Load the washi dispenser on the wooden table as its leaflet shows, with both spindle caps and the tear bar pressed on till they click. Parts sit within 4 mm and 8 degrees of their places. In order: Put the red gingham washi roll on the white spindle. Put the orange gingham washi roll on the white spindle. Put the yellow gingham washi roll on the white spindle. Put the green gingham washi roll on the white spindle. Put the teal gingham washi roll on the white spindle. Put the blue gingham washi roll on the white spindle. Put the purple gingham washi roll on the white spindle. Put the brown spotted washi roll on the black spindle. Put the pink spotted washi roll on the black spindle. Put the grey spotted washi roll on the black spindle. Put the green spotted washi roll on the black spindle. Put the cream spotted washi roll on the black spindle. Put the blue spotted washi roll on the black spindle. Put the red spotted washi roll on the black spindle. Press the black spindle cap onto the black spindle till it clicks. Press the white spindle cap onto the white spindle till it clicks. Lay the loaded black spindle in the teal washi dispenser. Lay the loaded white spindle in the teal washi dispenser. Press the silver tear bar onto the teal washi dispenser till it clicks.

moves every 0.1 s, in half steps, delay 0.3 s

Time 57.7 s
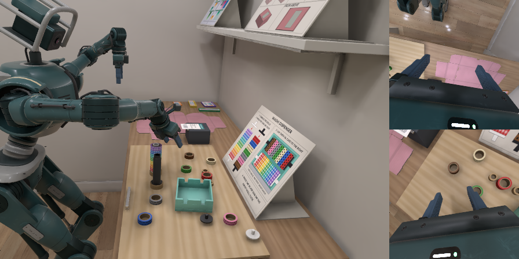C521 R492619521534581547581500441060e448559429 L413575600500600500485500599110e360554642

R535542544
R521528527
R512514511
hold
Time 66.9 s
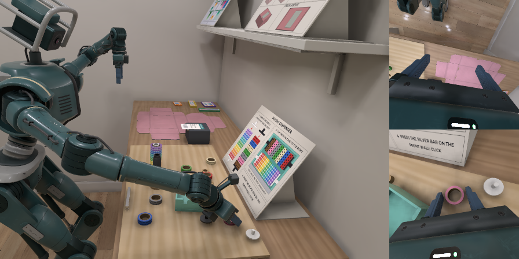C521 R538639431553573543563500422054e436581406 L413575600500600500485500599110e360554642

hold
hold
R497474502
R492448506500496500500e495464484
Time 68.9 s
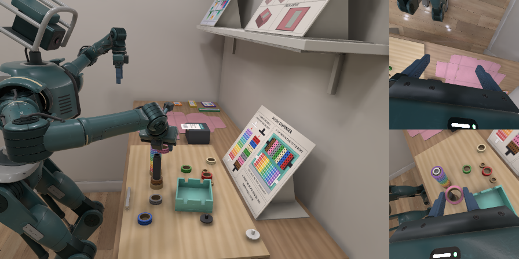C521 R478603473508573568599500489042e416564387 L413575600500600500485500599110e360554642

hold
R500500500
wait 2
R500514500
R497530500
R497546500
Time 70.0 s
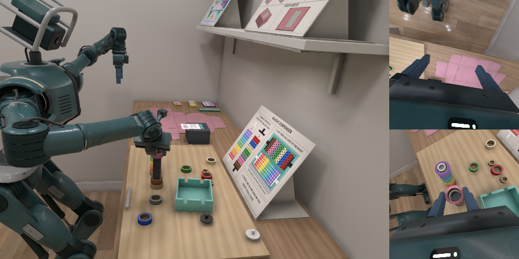C521 R475612475507573568599500490042e416568387 L413575600500600500485500599110e360554642

R500554500499502498514
R500528500499502498512
R500508500500500500500
hold
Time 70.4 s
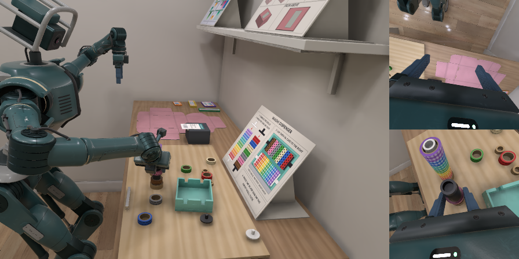C521 R475628475507573568599500490042e418572388 L413575600500600500485500599110e360554642

hold
hold
R500486477e487488490
R499476450497500500506
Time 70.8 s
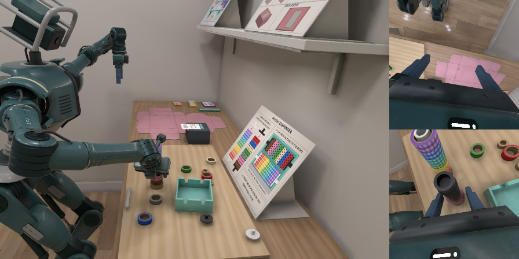C521 R475631475507573568599500489054e418572388 L413575600500600500485500599110e360554642

R504488418487500500500
R510510403477500503500
R514522418481500502500
R510522449
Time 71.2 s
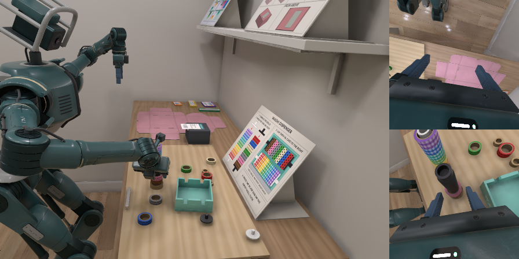C521 R475628465507576565599499489060e413570385 L413575600500600500485500599110e360554642

R504514476498500501500
hold
hold
hold
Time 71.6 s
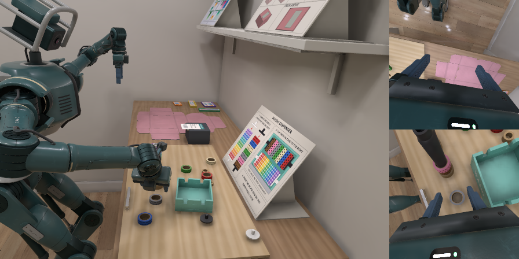C521 R477632452506581559599500489060e410571383 L413575600500600500485500599110e360554642

R500500500
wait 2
R502518499
R503534498500500500494
R502540499
R500534500
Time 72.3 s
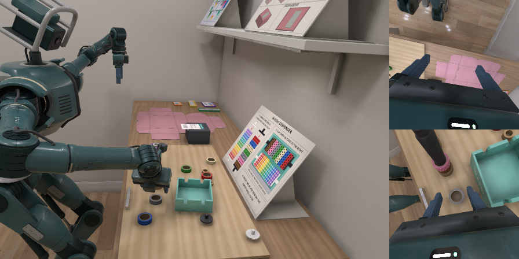C521 R477632452506581558599500489060e410571384 L413575600500600500485500599110e360554642

R500518500
R500506500
hold
R500500500500500500479
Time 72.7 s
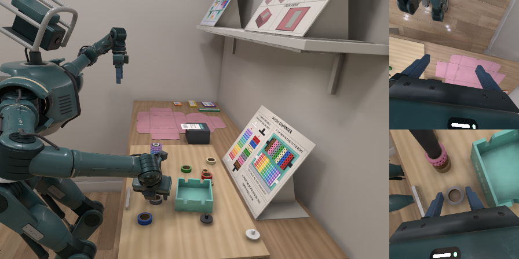C521 R478640452506581558599500489054e412573384 L413575600500600500485500599110e360554642

hold
hold
hold
hold
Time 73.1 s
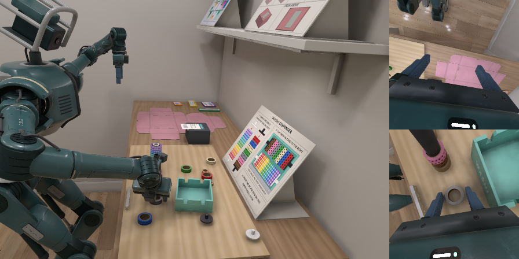C521 R478640452506581558599500489044e412573384 L413575600500600500485500599110e360554642

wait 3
R500472500
R500440500
R500406503
R500384510e491472495 Le500500500
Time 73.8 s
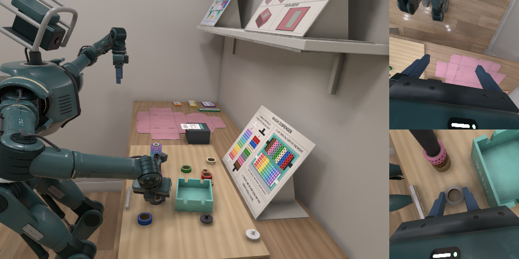C521 R478639452506581558599500489042e411572384 L413575600500600500485500599110e360554642

R499380531e505468503
R494390556
R491420581
R491452591
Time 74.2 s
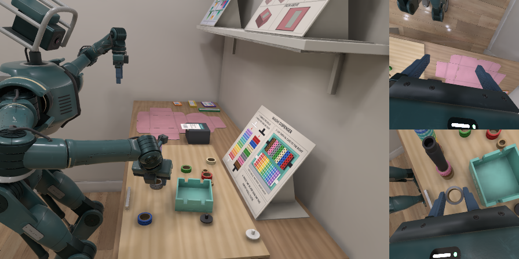C521 R478617453507581558599500489042e410567383 L413575600500600500485500599110e360554642

R491488576
R495512548
R497514522
hold
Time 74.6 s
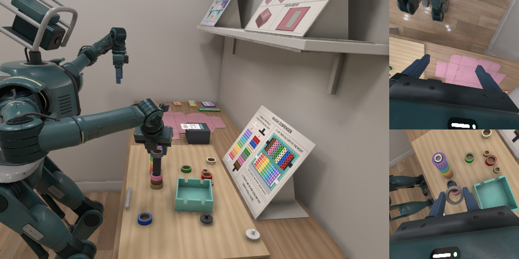C521 R476603471506581558599500489042e418563388 L413576600500600500485500599110e360554642

hold
hold
R500500500
hold
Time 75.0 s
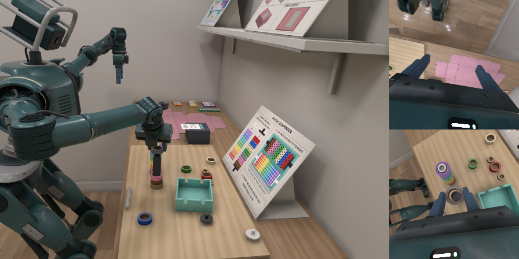C521 R475605475506581559599500489042e419563389 L413575600500600500485500599110e360554642

hold
R500512500
R498526501
R498538501
R499546498
R499564498e500508500
R500576500e503512500
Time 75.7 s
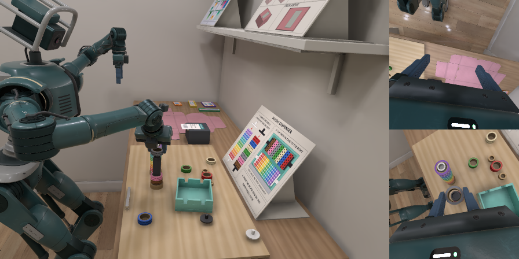C521 R475608475506581559599500489042e419565389 L413575600500600500485500599110e360554642

R500564500
R499546498500500500515
R500522500500500500513
hold
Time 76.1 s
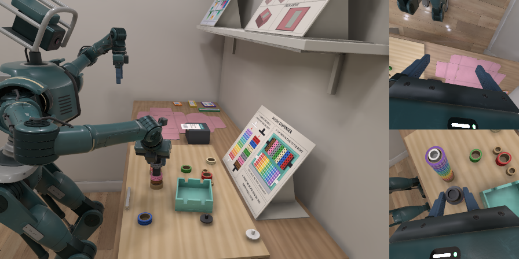C521 R475623475506581559599500489042e420568390 L413575600500600500485500599110e360554642

R500500500
R500500500
hold
hold
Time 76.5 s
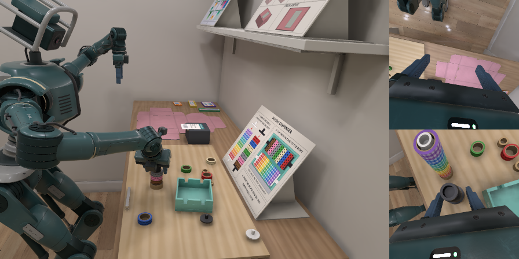C521 R475627475506581559599500489055e420569390 L413575600500600500485500599110e360554642

R500476500
R501446502500500500505
R504416505
R513402513
R535416541
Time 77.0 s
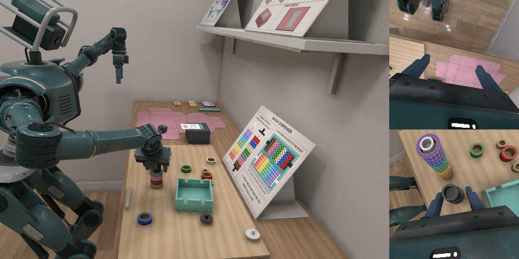C521 R475621475506581559599500489058e420567389 L413575600500600500485500599110e360554642

R556452568e564468559
R569496583e575482576
R572530584499500498500
R564560577
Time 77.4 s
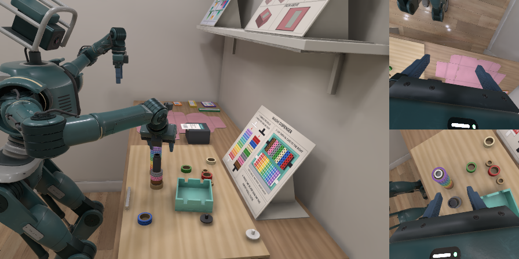C521 R482605483506581559599501489060e428561396 L413575600500600500485500599110e360554642

R555582566
R545592551
R535592538
R523574525
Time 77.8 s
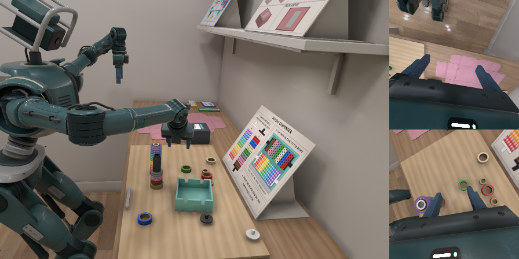C521 R496615500505581558599501490060e442565414 L413575600500600500485500599110e360554642

R512550516
R508524507
hold
hold
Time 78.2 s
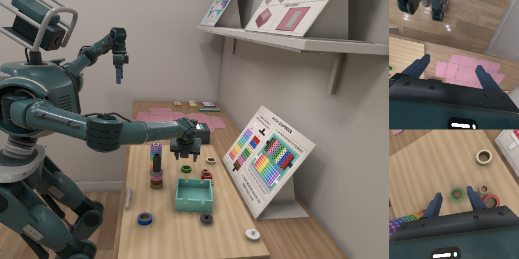C521 R502631507506581558599500490060e446573422 L413575600500600500485500599110e360554642

hold
hold
R500518500
R498534501500500500495
R498540501
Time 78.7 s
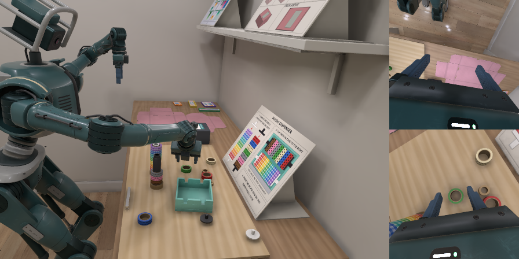C521 R502632507506581558599500489060e446574423 L413575600500600500485500599110e360554642

R500532500
R500520500
hold
hold
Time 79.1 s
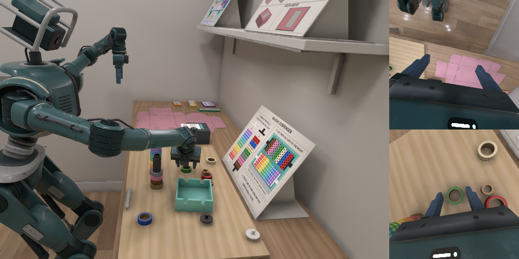C521 R502639507506581558599500489055e446577424 L413575600500600500485500599110e360554642

R500498500500500500478
hold
hold
hold
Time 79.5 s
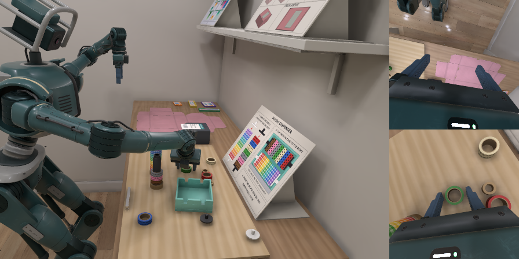C521 R502640507506581558599500489050e446578424 L413575600500600500485500599110e360554642

hold
hold
R499476498
R495448494e495466484
R484418480e488450466 Le503502500
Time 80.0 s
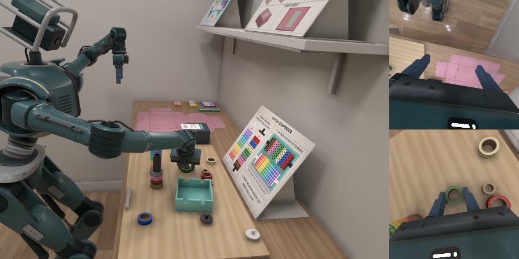C521 R502640507506581558599500489042e446578424 L413575600500600500485500599110e360554642

R471404464
R455404446
R445412434
R440420428
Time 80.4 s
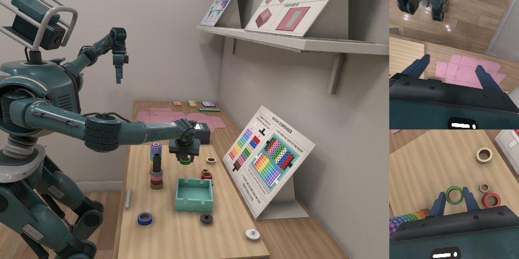C521 R499624503507581558599500489042e444569417 L413576600500600500485500599110e360555642

R439426426
R438448424
R439472426
R452498443
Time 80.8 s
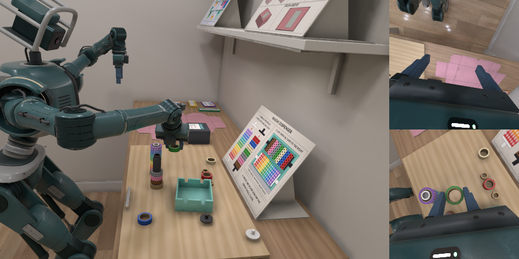C521 R486606488507581558599499489042e431562400 L413575600500600500485500599110e360555642

R470514465
R485514484
hold
R500502500
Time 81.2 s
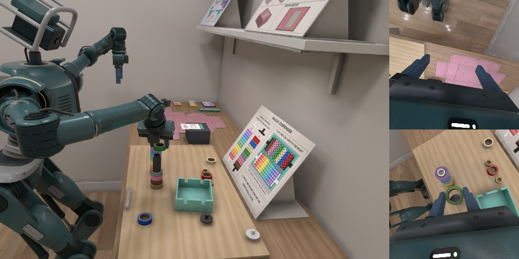C521 R476604476507581558599499489042e420563390 L413575600500600500485500599110e360555642

hold
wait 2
R500510500
R500522500
R500532500e500502500
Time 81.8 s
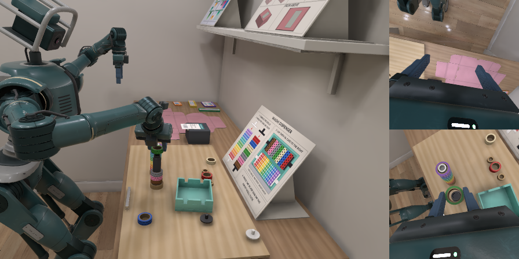C521 R475605475506581558599500489042e419563389 L413575600500600500485500599110e360555642

R500540500
R500552500
R499562498
R499552498
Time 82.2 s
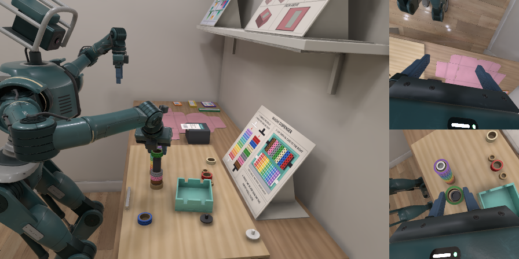C521 R475610475506581558599500489042e419564389 L413575600500600500485500599110e360555642

R500538500500500500514
R500520500500500500512
hold
hold
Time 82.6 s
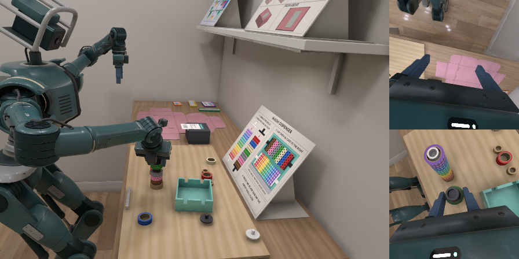C521 R475622475506581558599500489042e420568389 L413575600500600500485500599110e360555642

hold
hold
R501474502
R506446508500502500506
R526428526500504500500
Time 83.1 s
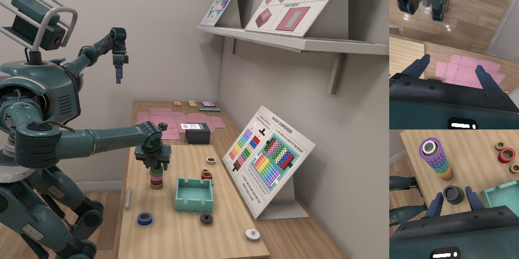C521 R475623475506581558599500489054e420568389 L413575600500600500485500599110e360555642

R549430548500506500500e548468541
R570460569500514500500e567472562
R583500582500522500500e574484577
R588526586500528500500e569490583
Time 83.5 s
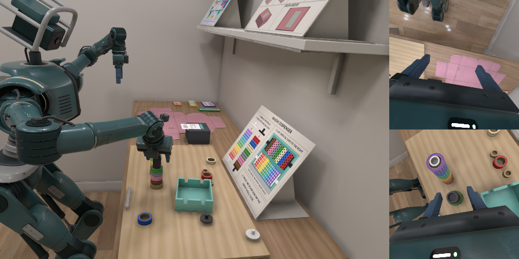C521 R479611479508581558599500487060e425563394 L413575600500600500485500599110e360555642

R591532586499530498500e564496590
R590532584500532497500
R589536583500532497500
R589544583499532498500
